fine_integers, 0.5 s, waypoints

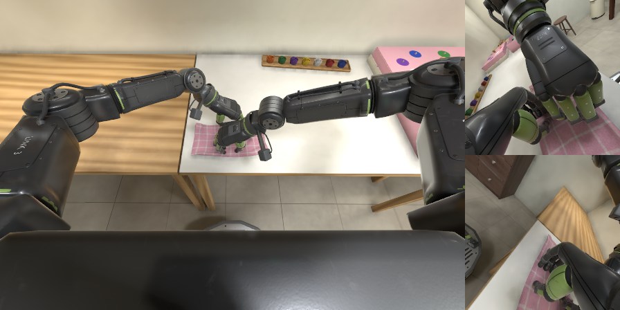R 400 7 15, 11 0 -99, 1 100 0, 28, tips 15 25 124, 21 67 125, 4 68 125, -12 69 122, -27 70 110. L 487 9 14, -5 0 -100, 0 100 0, 14, tips 16 -35 122, 21 -64 124, 4 -64 123, -13 -63 122, -27 -65 109. Base. Head 0 62. Camera 86 -1 568, 47 0 -88, 0 -100 0
39954,694,1515,80,30347,41,2761,1489,2528,12413,2100,6745,12498,400,6833,12512,-1223,6888,12187,-2749,7045,10951,48713,881,1379,9,-30894,67,1360,1594,-3547,12192,2078,-6364,12422,432,-6450,12349,-1271,-6333,12182,-2730,-6525,10904,0,0,0,-17,10804

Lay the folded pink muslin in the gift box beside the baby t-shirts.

39960,574,1072,77,30360,-36,2847,1489,2628,12513,2104,7051,12601,409,6833,12508,-1217,6907,12184,-2748,7052,10949,48708,959,1401,21,-30877,72,1901,1519,-3095,12359,2080,-6425,12523,427,-6516,12443,-1271,-6054,12183,-2752,-6261,10905,-5,1,2,-22,10804
